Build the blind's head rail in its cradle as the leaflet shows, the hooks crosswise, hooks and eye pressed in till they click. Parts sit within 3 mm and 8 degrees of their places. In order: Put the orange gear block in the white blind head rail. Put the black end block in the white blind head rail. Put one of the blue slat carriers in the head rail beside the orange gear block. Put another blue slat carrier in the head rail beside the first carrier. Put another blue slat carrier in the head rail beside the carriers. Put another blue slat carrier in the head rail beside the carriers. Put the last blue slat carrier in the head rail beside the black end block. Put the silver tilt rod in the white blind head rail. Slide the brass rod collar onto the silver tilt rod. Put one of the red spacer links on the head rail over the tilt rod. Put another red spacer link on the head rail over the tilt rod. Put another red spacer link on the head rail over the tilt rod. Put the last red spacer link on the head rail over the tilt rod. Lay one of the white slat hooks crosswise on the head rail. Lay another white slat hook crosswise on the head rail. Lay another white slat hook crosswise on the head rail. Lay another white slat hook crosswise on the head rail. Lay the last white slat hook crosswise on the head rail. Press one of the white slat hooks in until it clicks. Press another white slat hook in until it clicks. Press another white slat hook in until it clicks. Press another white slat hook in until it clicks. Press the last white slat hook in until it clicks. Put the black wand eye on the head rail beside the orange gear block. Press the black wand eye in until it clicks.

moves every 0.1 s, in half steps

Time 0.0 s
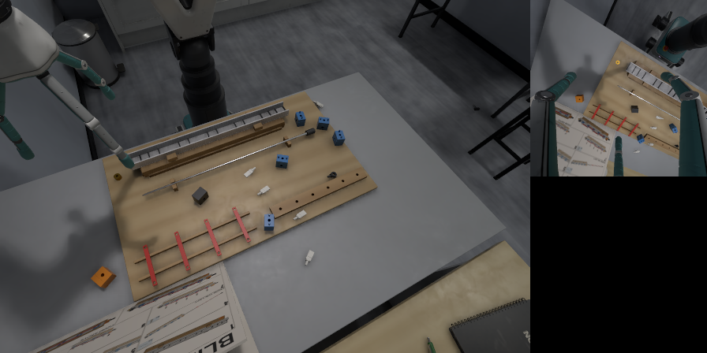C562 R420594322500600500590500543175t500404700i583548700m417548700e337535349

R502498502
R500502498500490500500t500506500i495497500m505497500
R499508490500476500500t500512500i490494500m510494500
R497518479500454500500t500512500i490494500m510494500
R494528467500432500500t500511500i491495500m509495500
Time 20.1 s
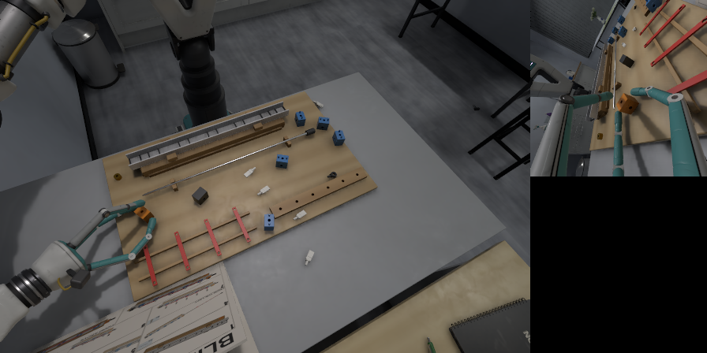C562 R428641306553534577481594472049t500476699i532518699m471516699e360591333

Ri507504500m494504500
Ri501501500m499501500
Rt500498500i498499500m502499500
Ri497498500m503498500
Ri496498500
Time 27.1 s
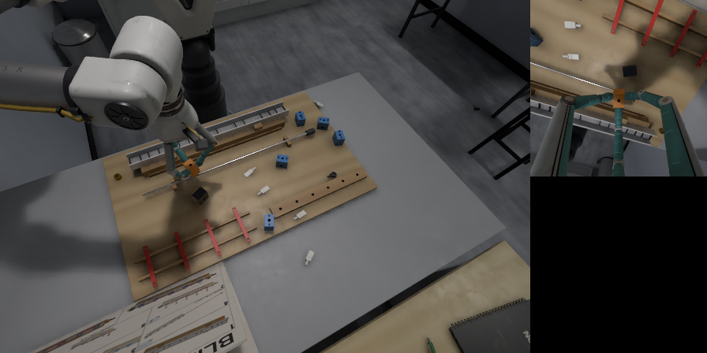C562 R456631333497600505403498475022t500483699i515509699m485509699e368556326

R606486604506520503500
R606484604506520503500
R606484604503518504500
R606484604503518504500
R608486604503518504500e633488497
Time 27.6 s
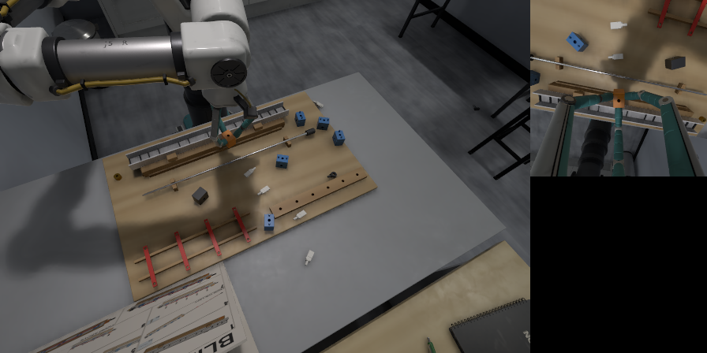C562 R477629353494600508401495487022t500483699i515509699m485509699e394554321

R608486604505518505500e632486505
R606486604506520503500i488491495m512494496
R606486606505520505500
R604486604503518504500
R602486602503518504500
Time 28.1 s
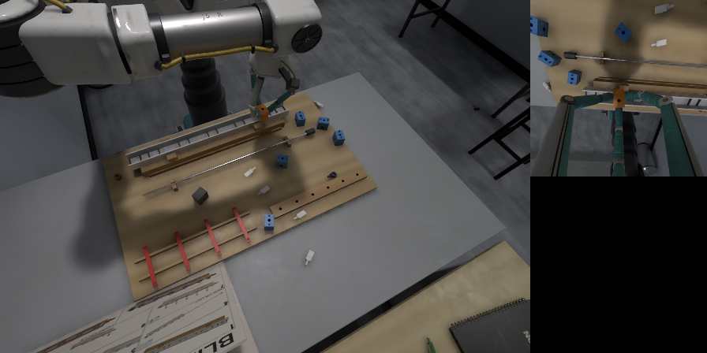C562 R498626373492599512400492500022t500483699i515509699m485509699e422551323

R593488592504516502500
R572504572504512502500
R547518546502508500500
R523522525
R509514511
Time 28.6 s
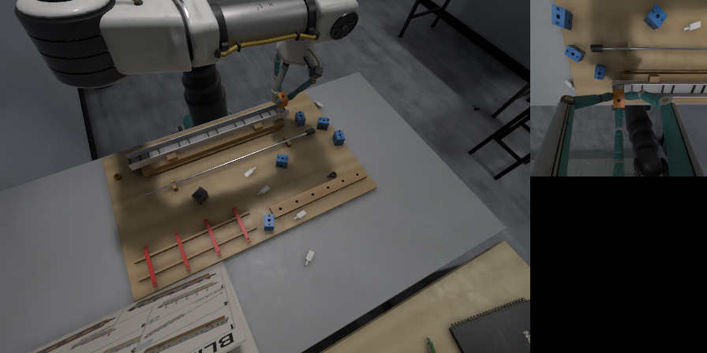C562 R509628384492599514401491507022t500483699i515509699m485509699e438552329

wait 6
R500500502
hold
hold
R502504500498500504500
R504508501495500505500
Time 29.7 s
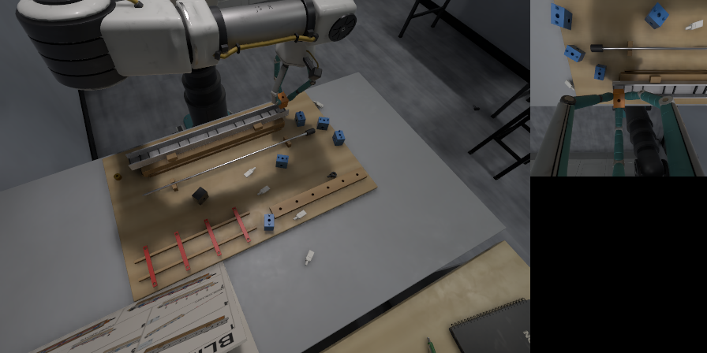C562 R509629384492599514401491507022t500483699i515509699m485509699e438553329

R506512503
R504512502
hold
R502504500
R502502500
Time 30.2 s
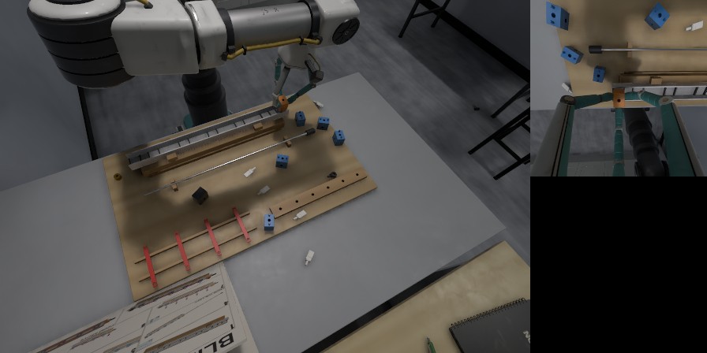C562 R510631383490599513401489507022t500483699i515509699m485509699e441553330

R502500498
R502500498
R500498498500500498500
R498500500499500494500
R496502501496502487500
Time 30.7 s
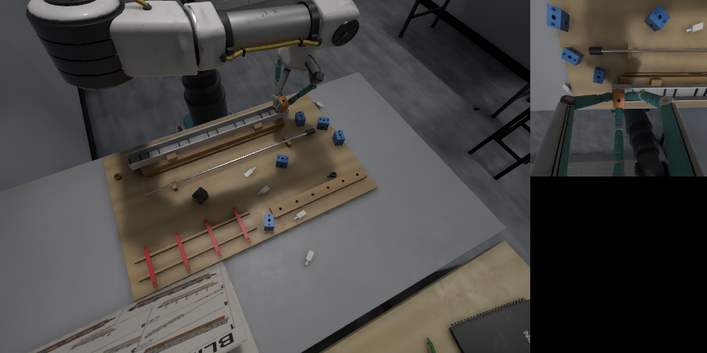C562 R510631383491599513401490507022t500483699i515509699m485509699e440553329

R491504505492502481500
R489506509489502476500i488490495m511493496
R489508509489502476500
R489508509491500477500
R491508505494500481500
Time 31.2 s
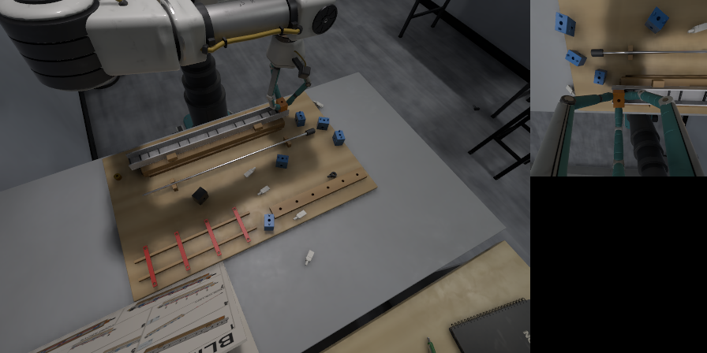C562 R509633383505600506400504508022t500483699i515509699m485509699e434552327

R493508505
R498508504499500494500
R499506504
R500504502
hold
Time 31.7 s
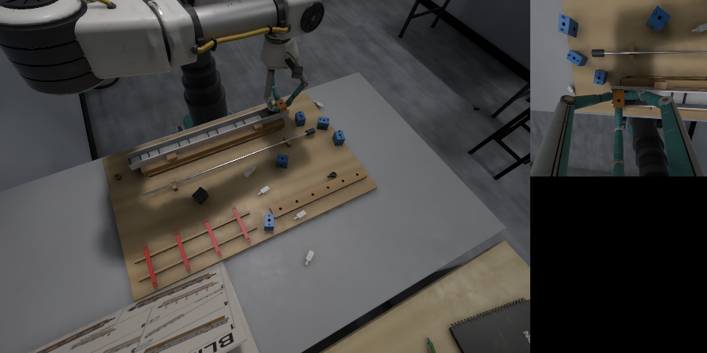C562 R508634383510599505401510508022t500483699i515509699m485509699e431552326

R498500502
hold
R500500502498500502500
R502500502497500506500
R505502505495500511500
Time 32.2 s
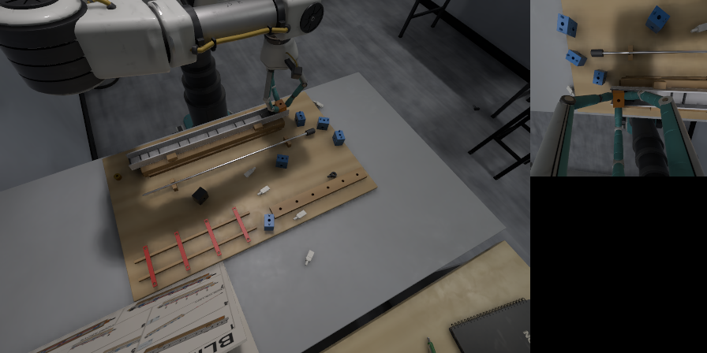C562 R508635383510599505401509508022t500483699i515509699m485508699e431552326

R509504505492500517500m510495497
R511504507489500521500
R511504507489500521500
R507502507492500515500
hold
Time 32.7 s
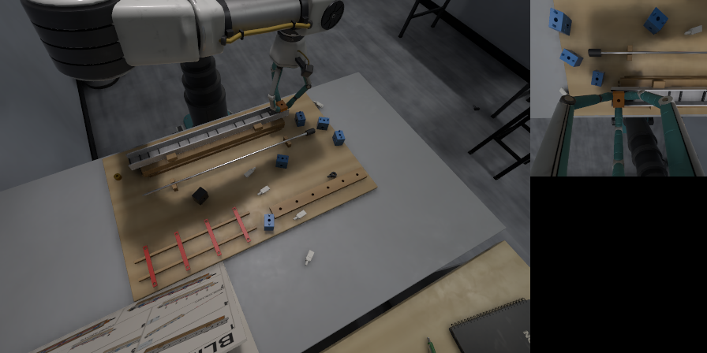C562 R509636384498600499400498508022t500483699i515509699m485509699e441550330

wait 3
Rt500505499i494495498m505497499
Rt500501500i500500501m500500501
Rt500499500i501500500m499501500
Rt500498500i501501500m499501500
Rt500498499i502501499m498501499
Rt500497500m498501500
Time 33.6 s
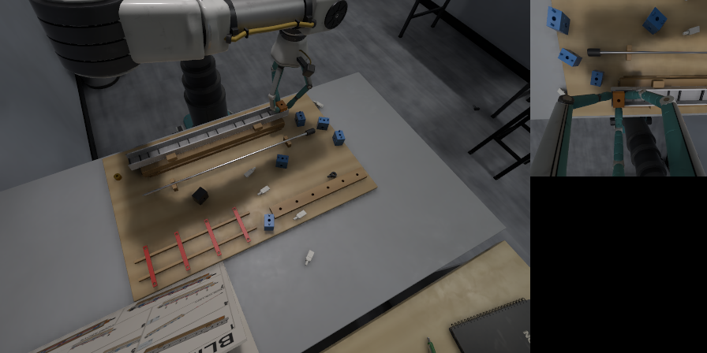C562 R509636384496600499400497508027t500480699i518510699m483510699e442550331

Rt500497500i503501500m497501500
Ri502501500m497501500
Rt500498500i502501500m498501500
Rm498501500
hold
Rt500499501
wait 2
R500478502e496484501
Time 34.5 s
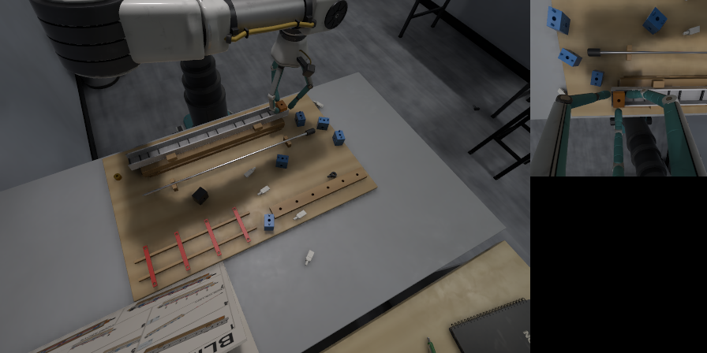C562 R509636384496600499400497508035t500476700i521512699m479512699e442550331

R498458498500502500500
R484448480498512500500
R465454455498524500500
R443472424498538498500
R428486402500546498500
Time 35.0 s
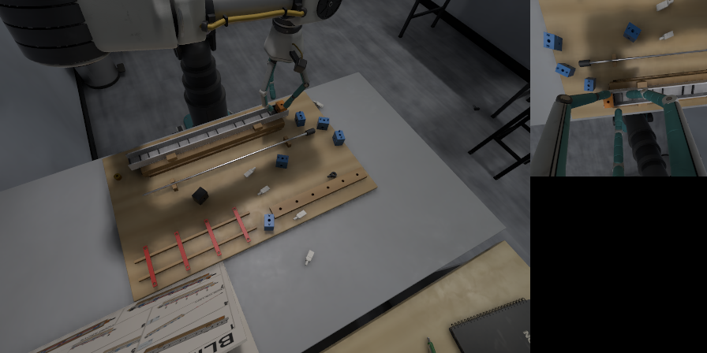C562 R503628376497600498402498521035t500476700i521512699m479512699e435545329

R417498391500552498500
R414504386500556498500
R412506386498558498500
R412506386498558498500e361506482
R412506386498558500500e368504491
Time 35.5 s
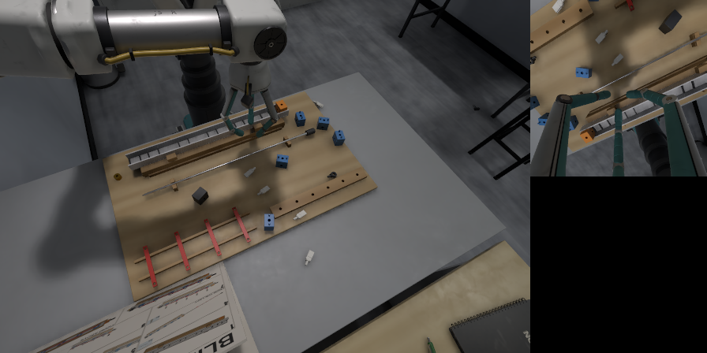C562 R486629354499600499417500556035t500476700i521512699m479512699e408546322

R412506386500556500500
R414506386500556500500
R414506384500556498500
R416506386498556500500
R419504393498554500500
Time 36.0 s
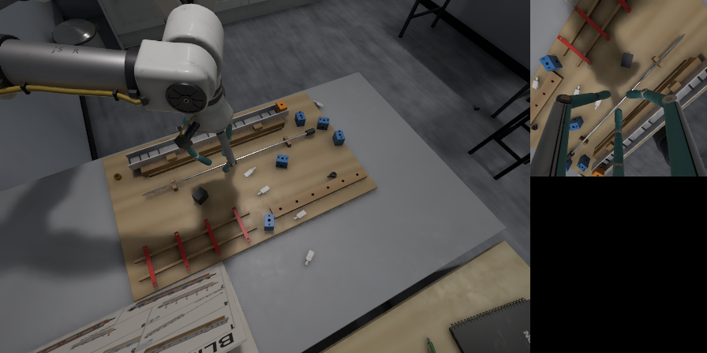C562 R469631331500600500444500583035t500476700i521512699m479512699e383548323

R431502411498546500500
R446502433500534500500
R467500460500522500500
hold
hold
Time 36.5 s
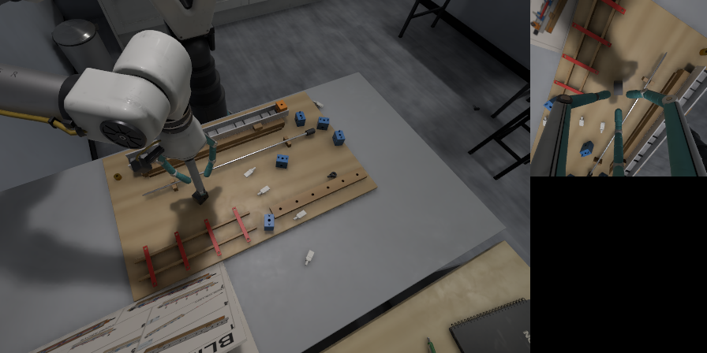C562 R460631320500600500461500592035t500476700i521512699m479512699e372550325

R500498500
hold
hold
R500514498
R497528496500498500500e496510499
R495542493
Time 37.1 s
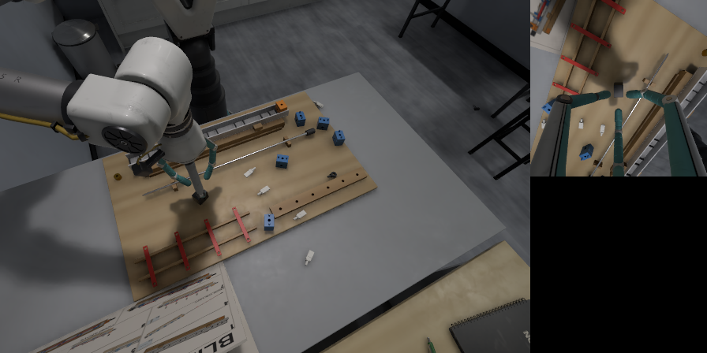C562 R460634319500600500461500592035t500476700i521512699m479512699e372551325

R495546493
R499544496
R500540500
R500528502
hold
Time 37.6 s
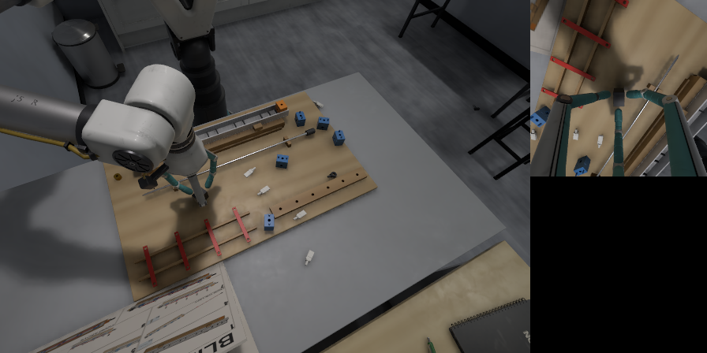C562 R459642318500600500461500592035t500476700i521512699m479512699e372554325

hold
hold
R502498502
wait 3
Rt500506500i497498501m504498501
hold
Rt500506499i496498500m504498500
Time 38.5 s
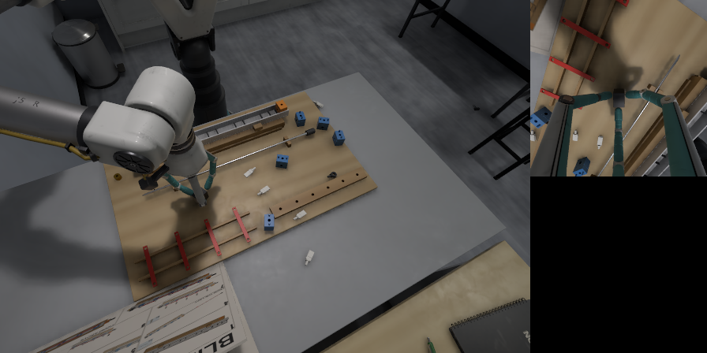C562 R459643318500600500461500592029t500480700i519510700m482510700e372555325

Rt500506500i495498500m505497500
Ri495497500m505497500
Rt500501500i499499500m501500500
Rt500504498i494496497m506497497
Rt500509496i488493495m511494495
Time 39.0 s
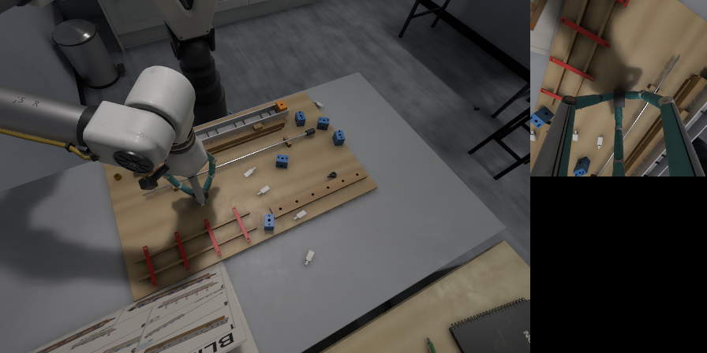C562 R459642318500600500460500592024t500483700i517510700m484509700e372555325

Rt500512496i485491494m514492495
Rt500511496
R500484502i486490495
R498462504500498500500
R480444512502484500500
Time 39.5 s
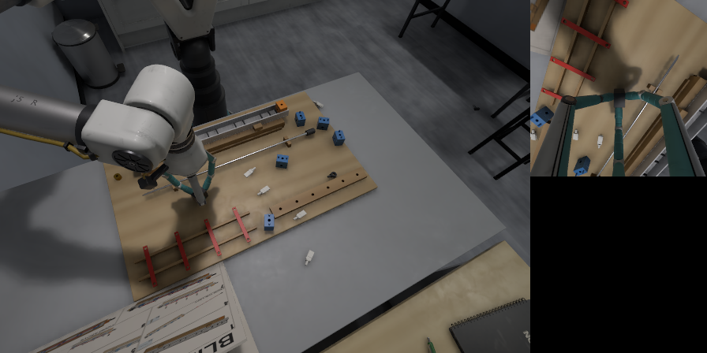C562 R459641318500600500460500592021t500485699i516510699m486508699e372554325

R450440528504462502500
R416448544508438503500
R388456556512418503500e396496543
R373460565514406502500e380504555
R366464570516400500500e377508565
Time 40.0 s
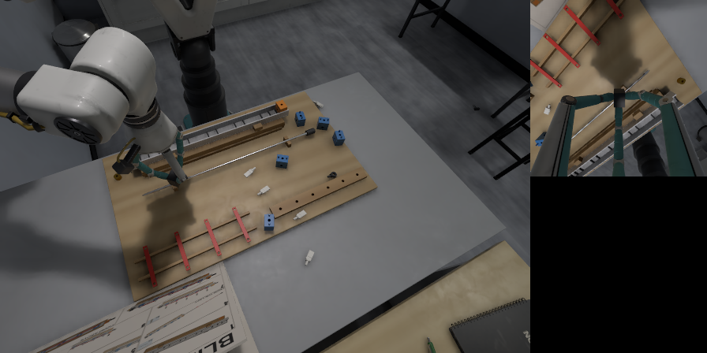C562 R443631326498600505428495569021t500484699i516510699m486508699e357552331

R368464568516400498500
R373466567516404498500
R392480557514418498500
R422500543512440500500
R452514526508462501500
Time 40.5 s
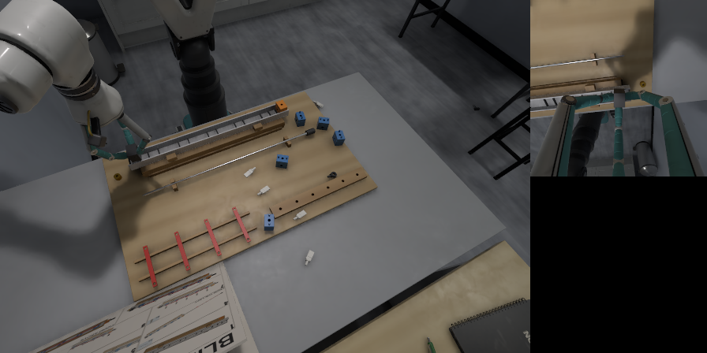C562 R420626338495599512401493516021t500484699i516510699m486508699e336556344

R478514513
hold
Rt500509497i486489494
hold
hold
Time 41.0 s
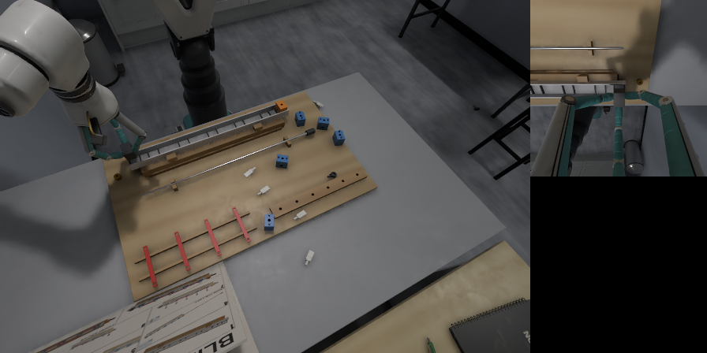C562 R417628340493599513401492507021t500484699i516509699m486508699e335557346

R506498503497502506500
R508500501497504510500
R508504501
R506508501
R502512502
